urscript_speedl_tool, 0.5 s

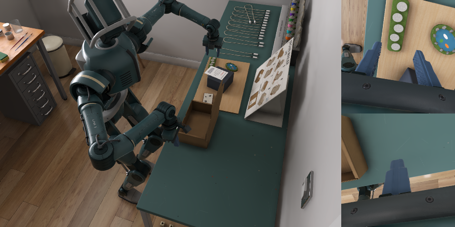R -26 1068 761, 17 98 -6, -34 0 -94, 0. L 199 1110 1444, 6 99 13, 94 -1 -34, 54. Base. Camera 1220, -4 75 66, 100 5 0

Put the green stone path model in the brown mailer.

speedl(in_tool([0.000, 0.000, 0.000, 0.00, 0.00, 0.00]), a=5) # right
rq_move(254) # right
speedl(in_tool([0.019, -0.004, 0.074, 0.03, -0.02, -0.11]), a=5) # left
rq_move(130) # left
set_base([0.000, 0.000, 0.000])
